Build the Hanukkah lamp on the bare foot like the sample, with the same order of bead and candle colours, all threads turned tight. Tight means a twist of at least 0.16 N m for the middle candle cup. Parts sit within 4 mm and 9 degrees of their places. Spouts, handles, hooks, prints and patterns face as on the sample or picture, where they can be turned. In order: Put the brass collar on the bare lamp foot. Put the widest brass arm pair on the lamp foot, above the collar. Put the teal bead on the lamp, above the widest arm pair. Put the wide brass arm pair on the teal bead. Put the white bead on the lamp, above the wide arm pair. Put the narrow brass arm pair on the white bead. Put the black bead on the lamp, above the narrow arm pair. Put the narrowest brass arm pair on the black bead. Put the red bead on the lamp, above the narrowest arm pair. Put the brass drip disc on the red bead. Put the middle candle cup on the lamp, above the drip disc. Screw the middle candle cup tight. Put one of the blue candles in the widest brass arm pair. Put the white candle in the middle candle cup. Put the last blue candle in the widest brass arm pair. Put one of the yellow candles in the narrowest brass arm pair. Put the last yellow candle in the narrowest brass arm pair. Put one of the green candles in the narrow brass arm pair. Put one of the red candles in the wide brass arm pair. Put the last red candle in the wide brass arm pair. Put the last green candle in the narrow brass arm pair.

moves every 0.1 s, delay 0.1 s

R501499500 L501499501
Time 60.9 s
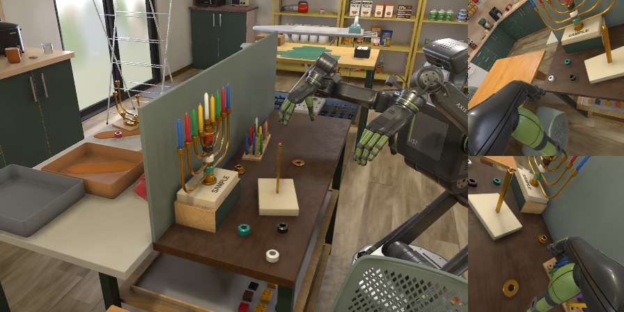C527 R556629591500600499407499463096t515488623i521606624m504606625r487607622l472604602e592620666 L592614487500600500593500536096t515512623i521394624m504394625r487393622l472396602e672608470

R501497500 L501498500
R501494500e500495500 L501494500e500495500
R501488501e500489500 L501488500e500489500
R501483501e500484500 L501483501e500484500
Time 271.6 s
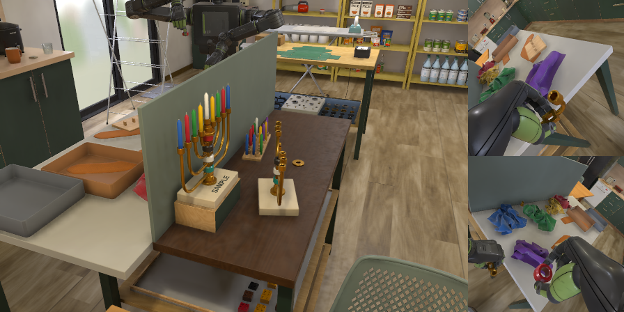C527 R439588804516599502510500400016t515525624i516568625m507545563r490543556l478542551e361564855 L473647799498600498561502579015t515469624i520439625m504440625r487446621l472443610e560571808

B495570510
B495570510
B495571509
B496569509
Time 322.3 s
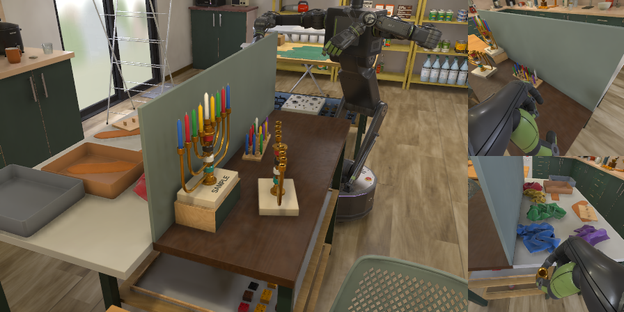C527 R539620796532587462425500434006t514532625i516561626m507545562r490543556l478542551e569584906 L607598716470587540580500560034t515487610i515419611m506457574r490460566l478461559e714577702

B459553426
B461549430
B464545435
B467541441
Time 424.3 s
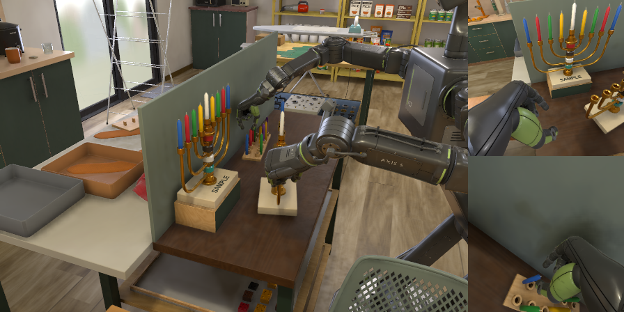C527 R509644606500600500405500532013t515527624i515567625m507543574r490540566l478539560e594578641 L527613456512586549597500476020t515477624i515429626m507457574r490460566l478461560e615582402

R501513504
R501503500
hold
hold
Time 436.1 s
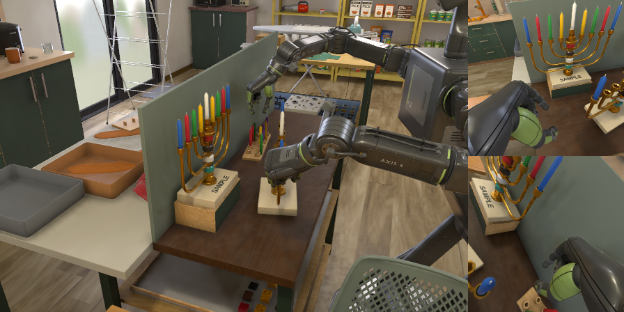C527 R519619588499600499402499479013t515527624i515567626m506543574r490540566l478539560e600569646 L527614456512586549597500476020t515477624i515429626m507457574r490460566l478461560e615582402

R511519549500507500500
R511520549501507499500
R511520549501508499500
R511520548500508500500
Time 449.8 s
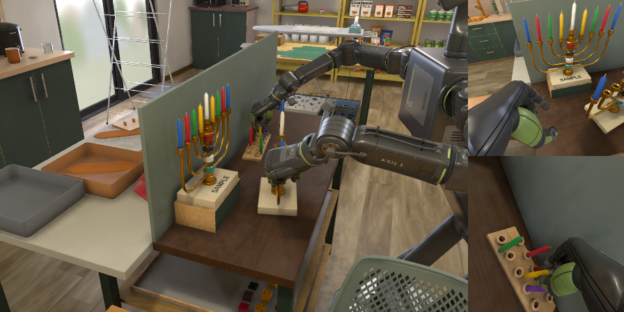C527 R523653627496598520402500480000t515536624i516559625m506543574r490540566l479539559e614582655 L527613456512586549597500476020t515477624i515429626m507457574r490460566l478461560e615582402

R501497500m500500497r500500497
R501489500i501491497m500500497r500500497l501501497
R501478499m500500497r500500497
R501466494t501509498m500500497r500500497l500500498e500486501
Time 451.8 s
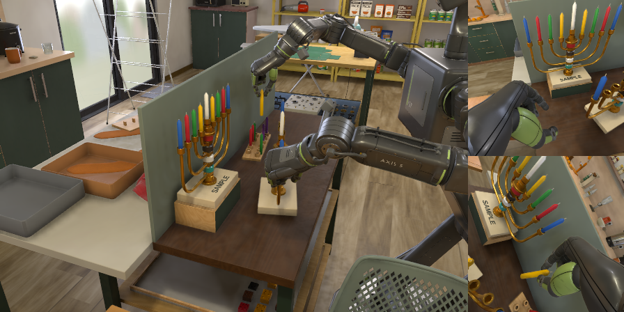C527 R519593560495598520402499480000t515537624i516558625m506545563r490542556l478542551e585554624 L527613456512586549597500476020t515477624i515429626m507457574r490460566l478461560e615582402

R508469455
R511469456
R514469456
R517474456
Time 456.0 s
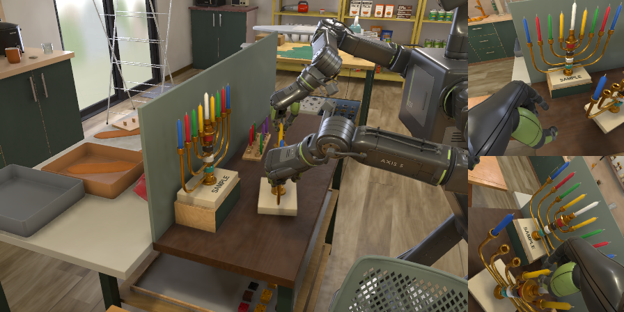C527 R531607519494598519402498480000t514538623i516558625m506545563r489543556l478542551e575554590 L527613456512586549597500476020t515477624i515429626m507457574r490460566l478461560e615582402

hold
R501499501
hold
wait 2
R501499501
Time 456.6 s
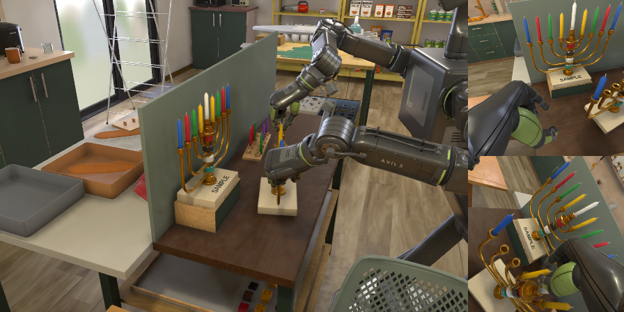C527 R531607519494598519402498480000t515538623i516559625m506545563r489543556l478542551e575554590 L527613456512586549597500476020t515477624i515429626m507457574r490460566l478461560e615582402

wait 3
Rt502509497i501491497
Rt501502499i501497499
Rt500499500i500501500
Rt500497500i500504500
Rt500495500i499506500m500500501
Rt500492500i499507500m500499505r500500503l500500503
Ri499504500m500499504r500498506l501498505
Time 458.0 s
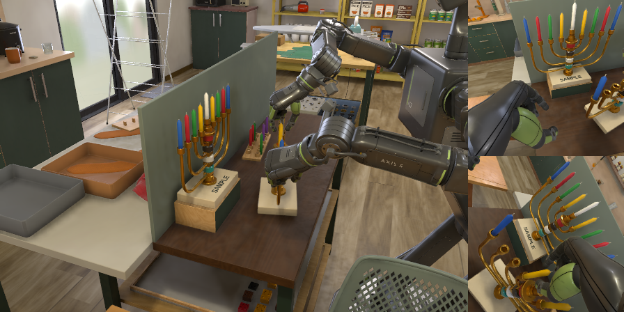C527 R531607519494598519402498480013t515527624i515567625m507543571r490540562l478539556e575554590 L527613456512586549597500476020t515477624i515429626m507457574r490460566l478461560e615582402

R502487502m500500502r500500502l500500502
R502477503
R500467508500502500500
R499464517499505501500
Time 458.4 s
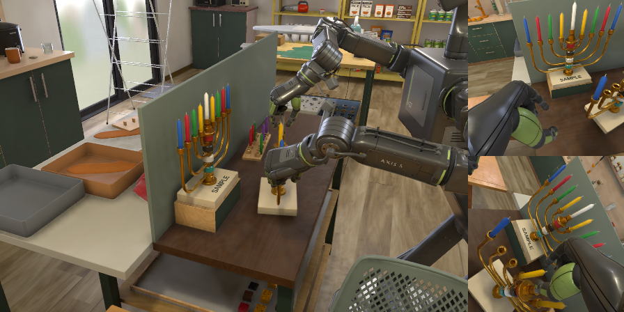C527 R531600519494598519402498480013t515527624i515567625m507543574r490540566l478539560e577550591 L527613456512586549597500476020t515477624i515429626m507457574r490460566l478461560e615582402

R496473533497510502500
R493488547496513502500
R492499554495515502500
R492506555495516502500
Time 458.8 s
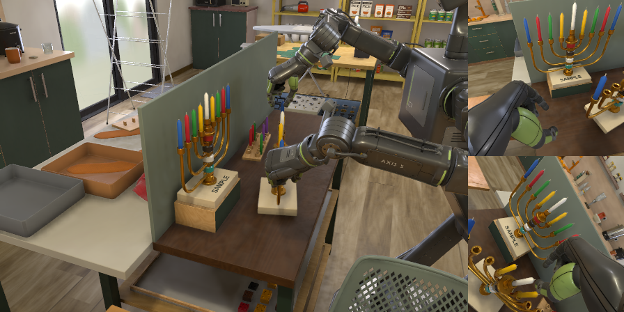C527 R529591534494599516400495496013t515527624i515567625m507543574r490540566l478539560e580547605 L527613456512586549597500476020t515477624i515429626m507457574r490460566l478461560e615582402

R493511553495515502500
R493513552496515502500
R494515552496515502500
R495517552496516502500
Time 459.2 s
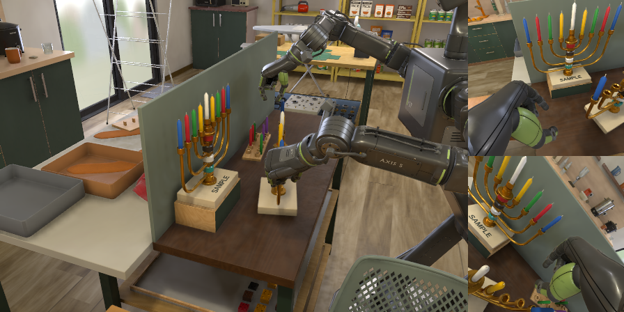C527 R525596554495599510402493517013t515527624i515567625m507543574r490540566l478539560e583551617 L527613456512586549597500476020t515477624i515429626m507457574r490460566l478461560e615582402

R495519551495516502500
R495520550495515502500
R496522550495515502500
R496523549495515502500
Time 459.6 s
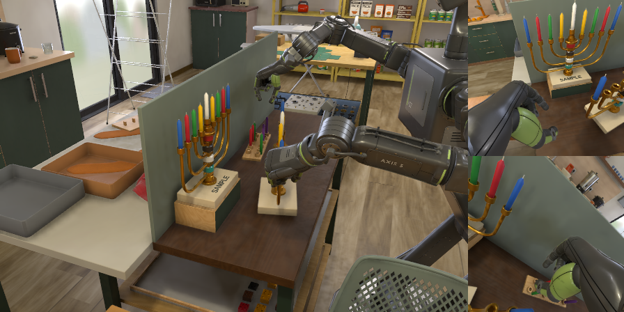C527 R523604576493600504408492539013t515527624i515567625m507543574r490540566l478539560e589557631 L527613456512586549597500476020t515477624i515429626m507457574r490460566l478461560e615582402

R497524548496515502500
R497525548496516502500
R497526548495516503500
R498527547495515503500
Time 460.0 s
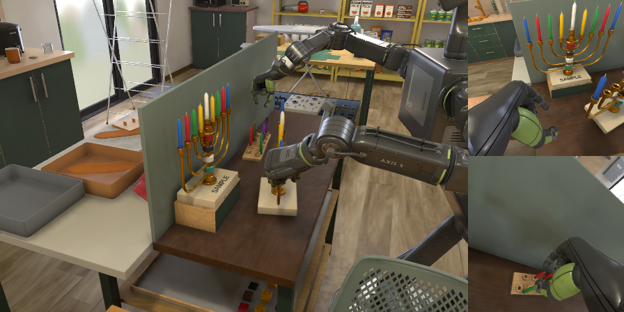C527 R520616599490600498422494563013t515527624i515567625m507543574r490540566l478539560e598567643 L527613456512586549597500476020t515477624i515429626m507457574r490460566l478461560e615582402

R498527547496515502500
R498527547496515502500
R497527546495515503500
R498529545495515503500
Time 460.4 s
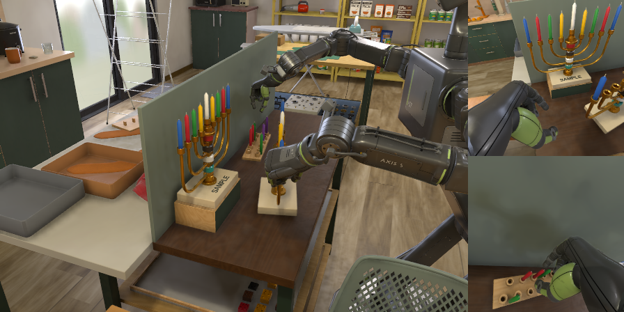C527 R519628619486599494438496579013t515527624i515567625m507543574r490540566l478539560e604574649 L527613456512586549597500476020t515477624i515429626m507457574r490460566l478461560e615582402

R498532543496514502500
R499533536497512501500e502511502
R500529522498507501500
R500523509
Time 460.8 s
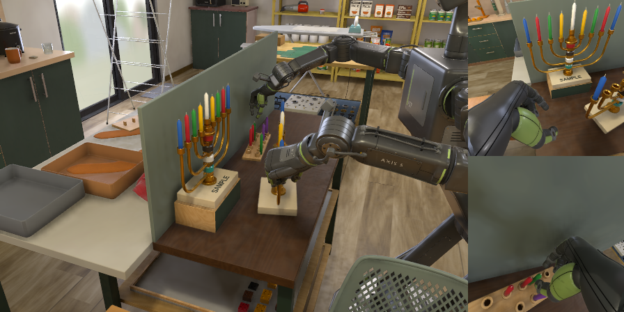C527 R518641635483598491453500588013t515527624i515567625m507543574r490540566l478539560e606578651 L527613456512586549597500476020t515477624i515429626m507457574r490460566l478461560e615582402

R501512501
hold
hold
hold
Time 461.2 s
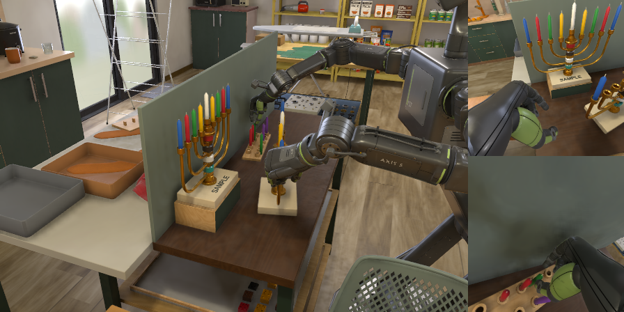C527 R517647637482598490455500589013t515527624i515567625m507543574r490540566l478539560e606580650 L527613456512586549597500476020t515477624i515429626m507457574r490460566l478461560e615582402

hold
hold
R501499500500501500500
R501499499
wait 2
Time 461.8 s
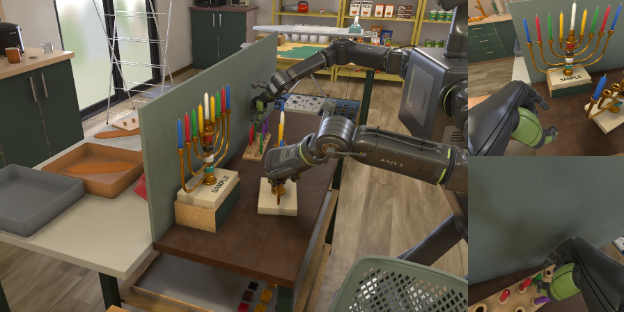C527 R517647637482598491456500590013t515527624i515567625m507543574r490540566l478539560e605580650 L527613456512586549597500476020t515477624i515429626m507457574r490460566l478461560e615582402

R501500500t500502500
R501504501t500505500i501496500
R501509501i500496500
R501512500t499505500i500496500
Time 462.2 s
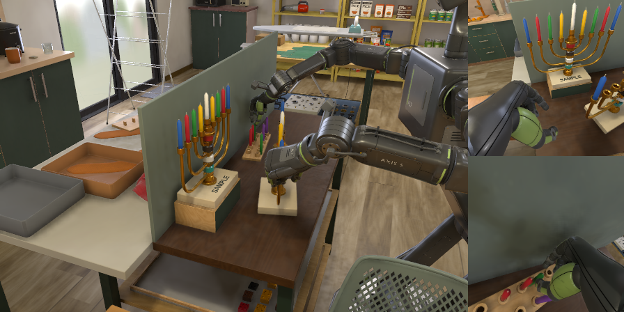C527 R517649637482598491456500590007t515531625i515564625m507543574r490540566l478539560e605581650 L527613456512586549597500476020t515477624i515429626m507457574r490460566l478461560e615582402

R501511500t500505500i500496500
Rt500505500i501496500
Rt500505500i500496500
R501499500t500505500i501496500
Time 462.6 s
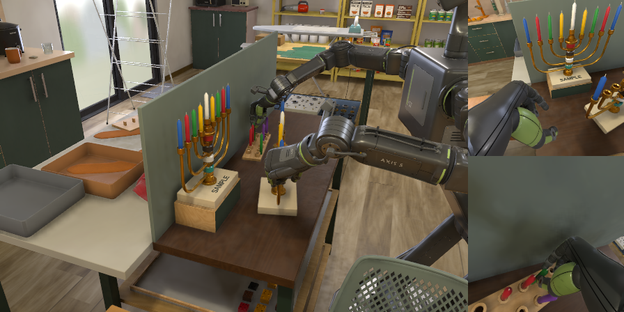C527 R517653637482598491456500590000t515536625i516560626m507543574r490540566l478539560e604582649 L527613456512586549597500476020t515477624i515429626m507457574r490460566l478461560e615582402

Rt500503499i500498499
Rt501506497i501493497m500501498r500500498l501500498
Rt501510496i501490496m500500497r500500497
Rm500500497r500500497l501501497
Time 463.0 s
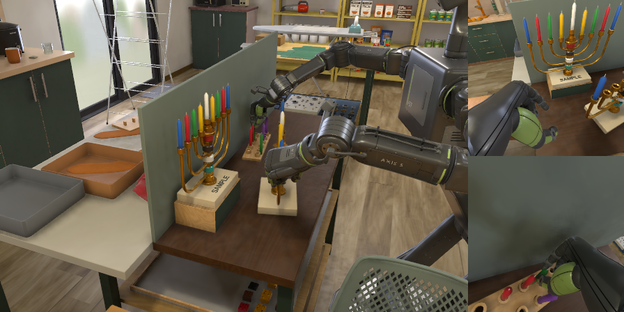C527 R517653637482598491456500590000t515537624i516559625m507544572r490540564l479539558e604582649 L527613456512586549597500476020t515477624i515429626m507457574r490460566l478461560e615582402

Rm500500497r500500497
R502497500m500500497r500500497l501500497
R501488500m500500497r500500497l500500498
R501478500500499501500
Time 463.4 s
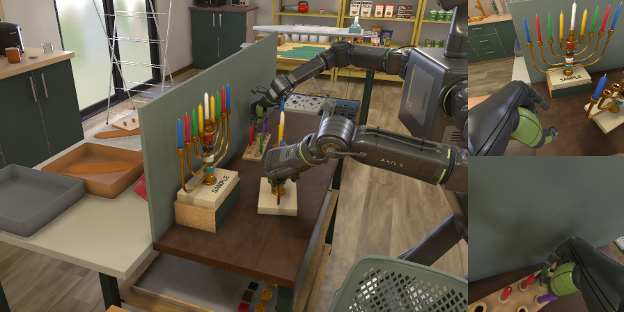C527 R517651637482598491456500590000t515537624i516559625m507544568r490540561l479539555e605582650 L527613456512586549597500476020t515477624i515429626m507457574r490460566l478461560e615582402

R501465500500497500500m500500497r500501497l500501498
R503456499500495500500
R508450496500492500500m500500497r500501498l500501498
R515448491500490500500
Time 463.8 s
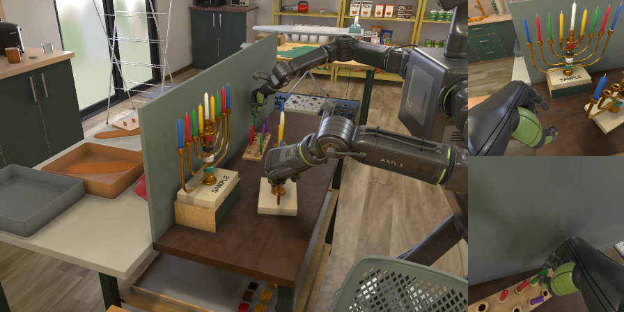C527 R518636636482598490451500587000t515537624i516559625m507544566r490541558l479540553e607577652 L527613456512586549597500476020t515477624i515429626m507457574r490460566l478461560e615582402

R524454484500491500500m500501498r500501498l500501498
R532462477500491500500
R538471472501491500500e519489508
R540476469500491500500r499501499
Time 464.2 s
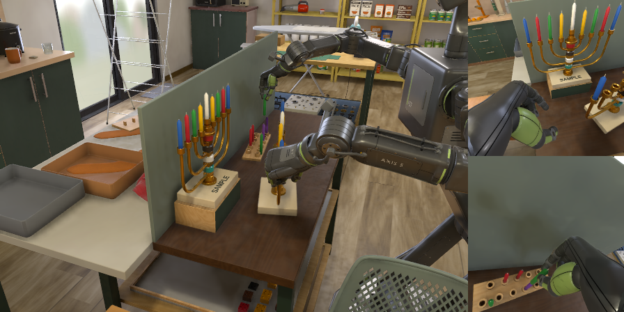C527 R529618628483598488439499579000t515537624i516559625m507545563r490542556l478542551e616572656 L527613456512586549597500476020t515477624i515429626m507457574r490460566l478461560e615582402

R540479466500491500500
R538480464500492499500
R536480461500492499500
R533480459500491499500
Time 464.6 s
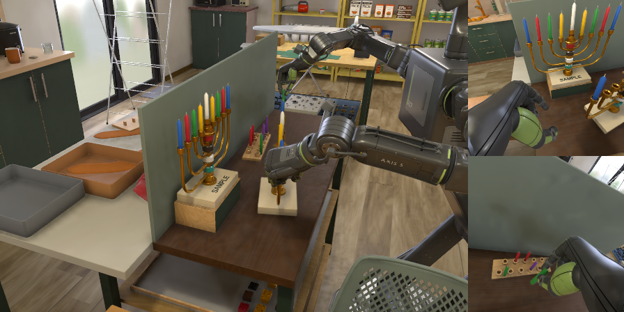C527 R548608611484598487428498570000t515537624i516559625m507545563r490542556l478542551e623568659 L527613456512586549597500476020t515477624i515429626m507457574r490460566l478461560e615582402

R525481455500491500500
R515481451500491500500e474480485
R505482447500490499500
R496484447500490499500
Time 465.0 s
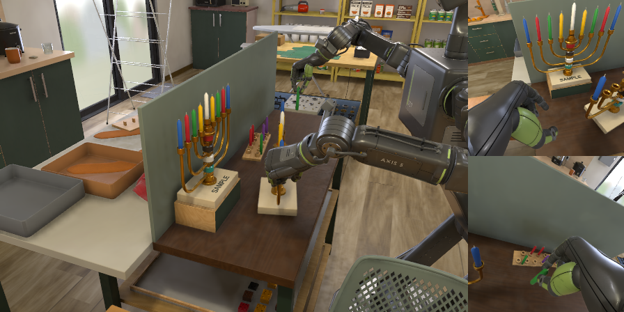C527 R555600590486598485419497559000t515537624i516559625m507545563r490542556l478542551e612560652 L527613456512586549597500476020t515477624i515429626m507457574r490460566l478461560e615582402

R487486448500490500500
R482487449500491500500
R479489451500491500500e466486462
R476490451499491501500e470488462
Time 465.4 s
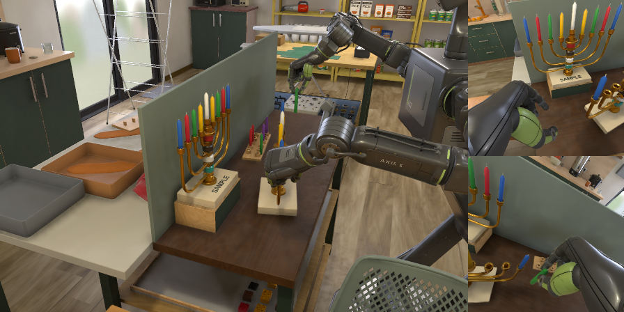C527 R548595570489598485413498549000t515537624i516559625m507545563r490542556l478542551e600555641 L527613456512586549597500476020t515477624i515429626m507457574r490460566l478461560e615582402

R476495453499490501500
R478503456500490501500
R484512470500492501500
R492517486500494501500
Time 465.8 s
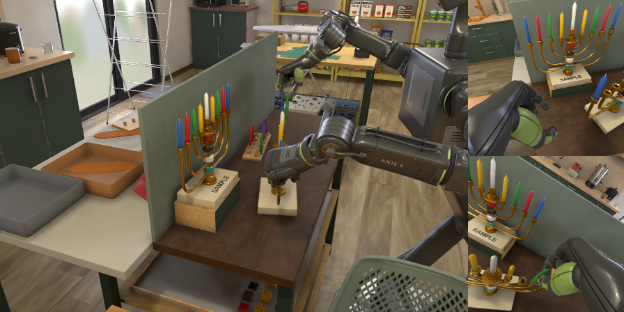C527 R538595550491598484407497536000t515537624i516559625m507545563r490542556l478542551e587552625 L527613456512586549597500476020t515477624i515429626m507457574r490460566l478461560e615582402

R498512497
R501504501499499500500
hold
hold
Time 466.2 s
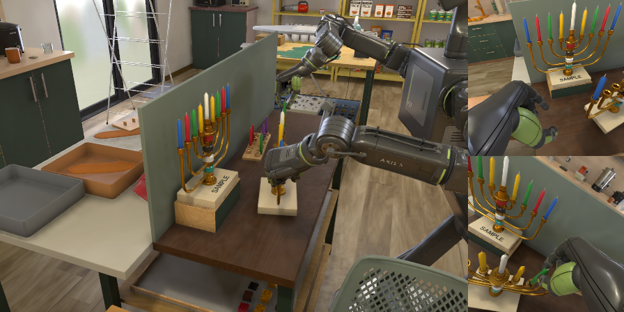C527 R537599548492598483405497532000t515537624i516559625m507545563r490542556l478542551e585554623 L527613456512586549597500476020t515477624i515429626m507457574r490460566l478461560e615582402

R500504501
R499508502
R500508503
R501506502
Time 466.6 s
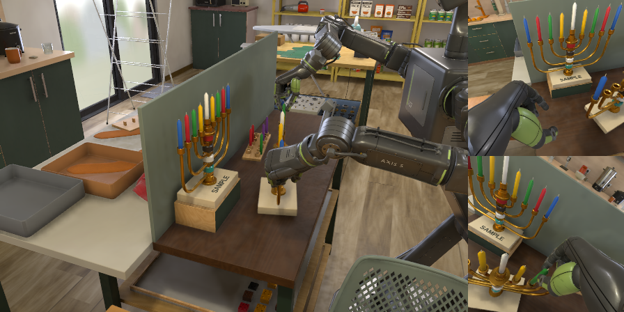C527 R536602548492598483405497532000t515537624i516559625m507545563r490542556l478542551e585555623 L527613456512586549597500476020t515477624i515429626m507457574r490460566l478461560e615582402

R501506501
R502505501
R502503501
hold
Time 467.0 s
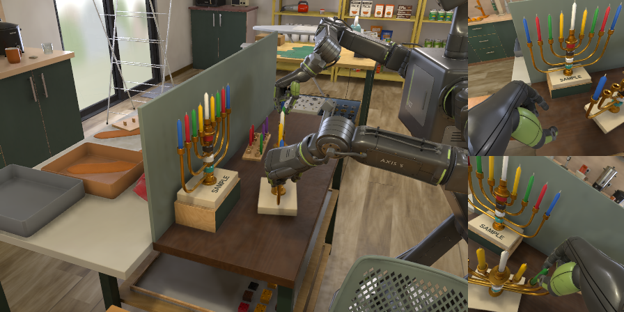C527 R536604548491598483405497532000t515538624i516559625m507545563r490542556l478542551e584557623 L527613456512586549597500476020t515477624i515429626m507457574r490460566l478461560e615582402

hold
hold
R501504501t502512496i502489497r500501500
R501507501t502513495i502488496
R501508501
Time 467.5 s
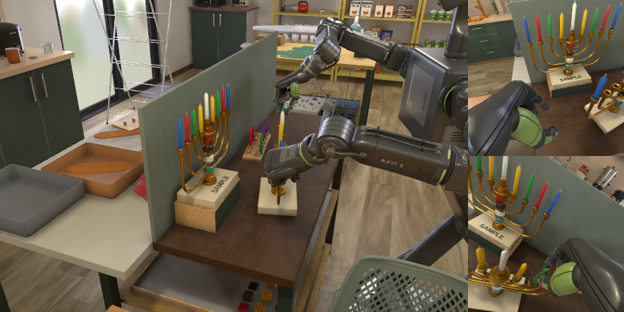C527 R536605548491598483405497532000t516538624i516559625m507545563r490543556l478542551e584558623 L527613456512586549597500476020t515477624i515429626m507457574r490460566l478461560e615582402

R501509501t501512496
hold
hold
R501501501
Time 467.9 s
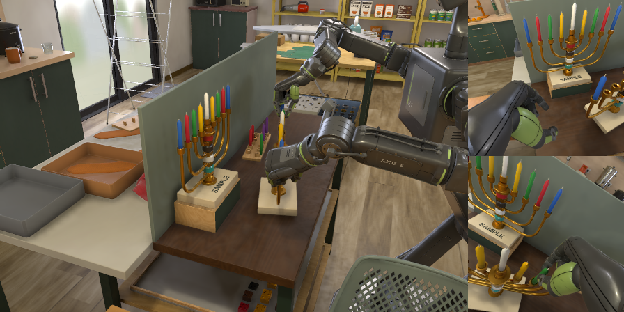C527 R536607548491598483405497532000t516538624i516559625m507545563r490543556l478542551e584558623 L527613456512586549597500476020t515477624i515429626m507457574r490460566l478461560e615582402

R501499501
hold
hold
hold
Rt501507498i501494498
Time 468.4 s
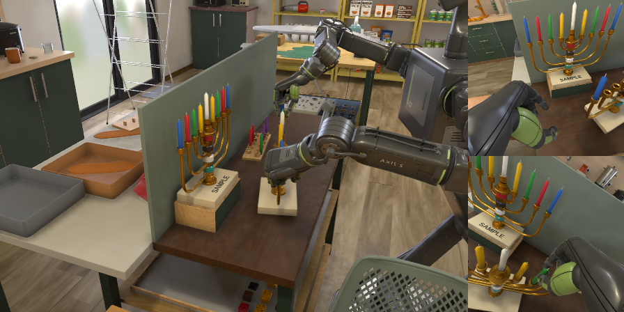C527 R536607548491598483405497532000t515538624i516559625m507545563r490543556l478542551e584558623 L527613456512586549597500476020t515477624i515429626m507457574r490460566l478461560e615582402

Rt500499500i500499500
Rt500498500i500502500
Rt500496500i500504500
Rt500492500i500507500m500500502r500499502l500499501
Rt500492500i499506500m500499505r501496503l501497503
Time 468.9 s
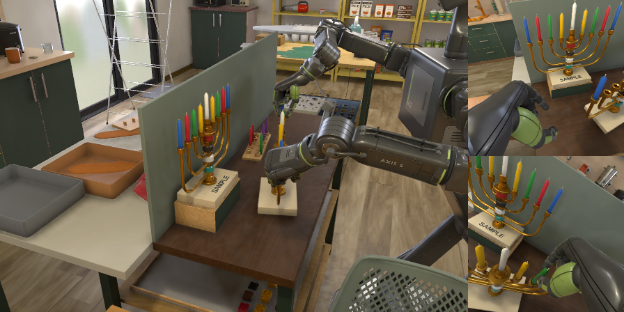C527 R536607548492598483405497532004t515534624i516562625m507545563r490543556l478542551e584558623 L527613456512586549597500476020t515477624i515429626m507457574r490460566l478461560e615582402

Ri499503500m500499503r500499505l501498505
Rm499498505r500499504
Rm499498504r500501505l500500502
Rm500499504l500500502
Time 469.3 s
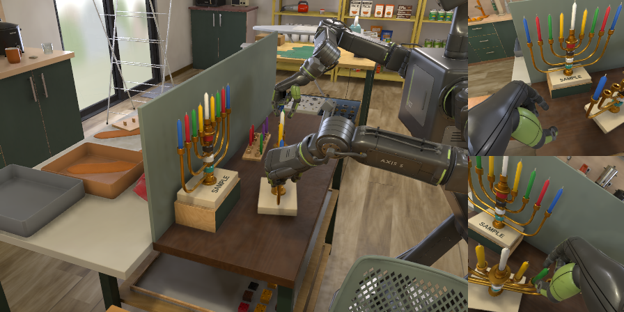C527 R536607548492598483405497532012t515527624i515567625m506542570r490541562l478539556e584558623 L527613456512586549597500476020t515477624i515429626m507457574r490460566l478461560e615582402

R501492501r500500502
R501481501m500501502r500500502l501500502
R497475508502499500500
R490477520504498499500m500501502r500499502l500500502
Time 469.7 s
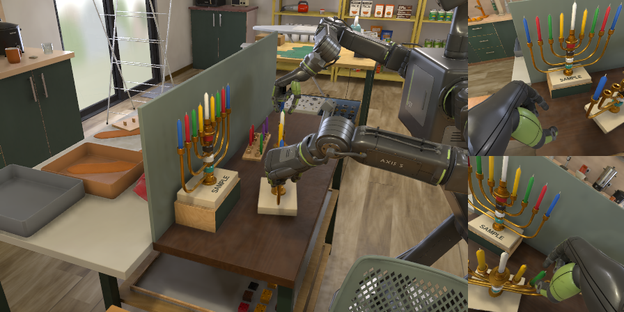C527 R535601549492598484405497531012t515527624i515567625m506542572r490541565l479539558e585555623 L527613456512586549597500476020t515477624i515429626m507457574r490460566l478461560e615582402

R483486532507497498500
R477499542509496498500l500500501
R475510546511496498500m500501501
R476516547511496497500
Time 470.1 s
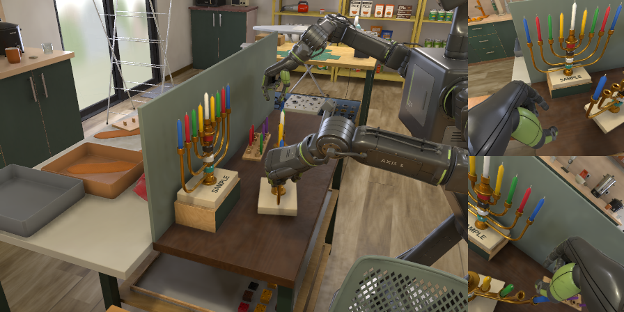C527 R526599566495600496403497526013t515527624i515567625m507543574r490540566l479539559e589556630 L527613456512586549597500476020t515477624i515429626m507457574r490460566l478461560e615582402

R478519546511495497500
R482522546511495498500
R486526546511495498500
R489528546511496498500
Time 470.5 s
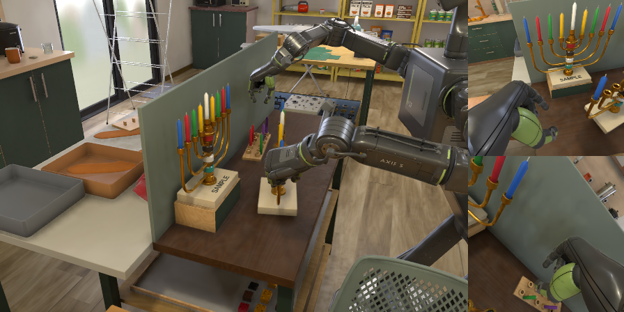C527 R518608583499599511402497519013t515527624i515567625m507544574r490540566l479539559e591559634 L527613456512586549597500476020t515477624i515429626m507457574r490460566l478461560e615582402

R491531545511496498500e506511510
R493532544511495498500e507510510
R495534542511495498500
R497536541510496498500
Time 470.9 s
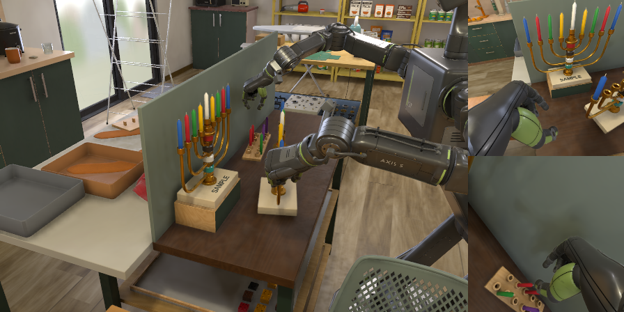C527 R514621603502596527401498512013t515527624i515567625m507544574r490540566l479539559e594564639 L527613456512586549597500476020t515477624i515429626m507457574r490460566l478461560e615582402

R497539537509496499500
R498543531508497499500
R499542521506498499500
R500534510
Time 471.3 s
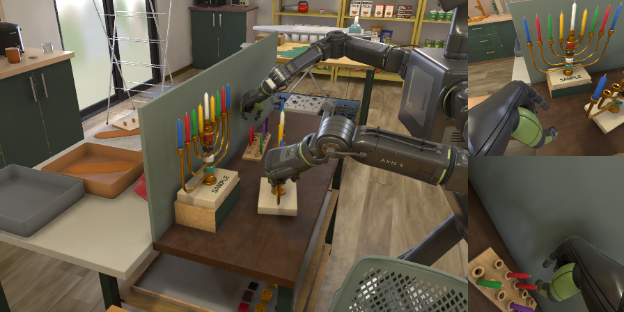C527 R513642619503592540400500507013t515527624i515567625m507544574r490540566l479539559e595573642 L527613456512586549597500476020t515477624i515429626m507457574r490460566l478461560e615582402

R501521502
R502508500
hold
hold
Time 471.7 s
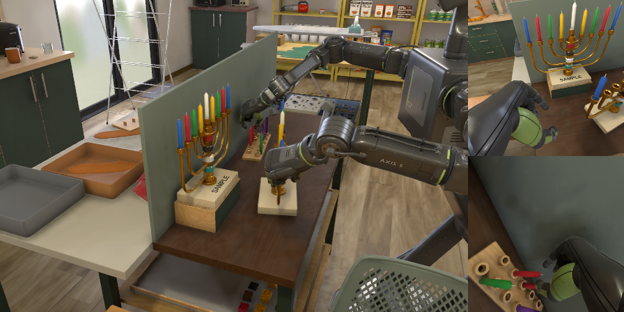C527 R513647620503591541400500506013t515527624i515567625m507544574r490540566l479539559e595576641 L527613456512586549597500476020t515477624i515429626m507457574r490460566l478461560e615582402

hold
R501505500t500504500i500496500
R502510500
R502512500i500496500
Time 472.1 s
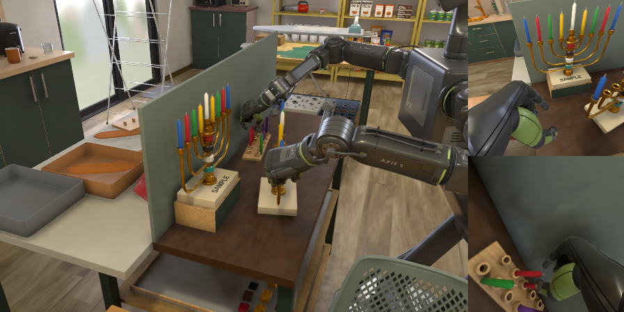C527 R513649620503591541400500507010t515529624i515565625m507544574r490540566l479539559e595577641 L527613456512586549597500476020t515477624i515429626m507457574r490460566l478461560e615582402

R501510501t500503500i501496500
Rt499503500i500496500
Rt499503500i500496500
R501499500t500503500i501496500
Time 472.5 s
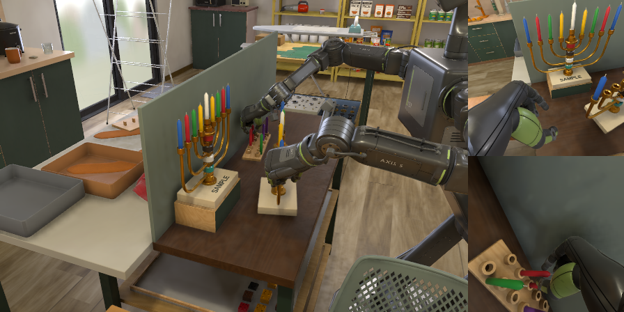C527 R513653620503591541400500507003t515533624i516559625m507544574r490540566l479539559e594579641 L527613456512586549597500476020t515477624i515429626m507457574r490460566l478461560e615582402

Rt500503500i500496500
Rt501500500i500499500
R501499501t501504499i501496499m500500499r500500499
Rt501509497i501492497m500500497r500500497l501500498
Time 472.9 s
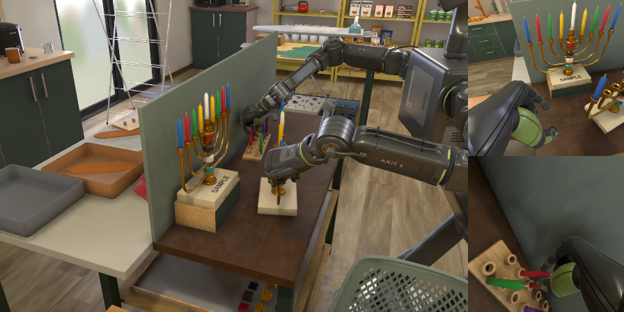C527 R513653620503591541400500507002t515534624i516558626m507544574r490540566l479539559e594579641 L527613456512586549597500476020t515477624i515429626m507457574r490460566l478461560e615582402

Rt501510497i502490497
Rt501510497i502490496m500500497r500500497l501500497
Rm500500497r500500497
R501494501m500500497r500500497l501500497
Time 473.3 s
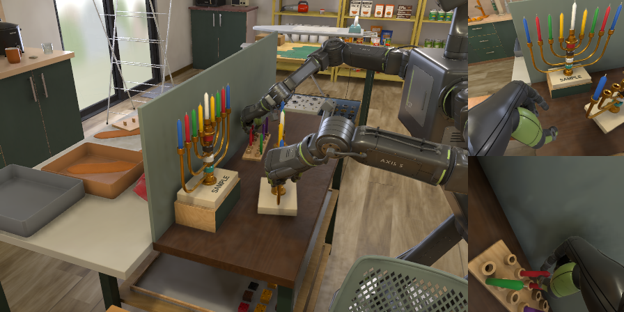C527 R513653620503591541400500507000t515535624i517556625m507544570r490540562l479539556e594579641 L527613456512586549597500476020t515477624i515429626m507457574r490460566l478461560e615582402

R501484501t501510497i501491497m500500497r500500497
R501472499m500500497r500500497l500500498
R502462498
R503454494m500500497r499501498l500501498
